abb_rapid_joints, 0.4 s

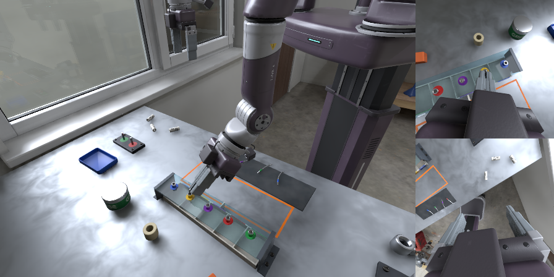R joints -6 23 27 92 0 38 -11, 463 -145 292, 1 0 -100, 29 -96 0, 94. L joints 5 53 50 76 0 -38 0, 519 233 70, 63 6 -77, 10 -99 0, 3. Torso joints 861. Camera 568 603 484, -18 -79 -58, -97 25 -4
T_ROB_R: MoveAbsJ [-6.3,22.8,27.0,91.7,-0.1,37.8,-10.6], vmax, fine, tool0;
T_ROB_R: g_MoveTo 94.0;
T_ROB_L: MoveAbsJ [5.4,52.8,49.5,75.9,0.3,-37.8,0.3], vmax, fine, tool0;
T_ROB_L: g_MoveTo 2.6;
Set_torso [860.9];

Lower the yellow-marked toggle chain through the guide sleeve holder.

T_ROB_L: g_MoveTo 6.0;
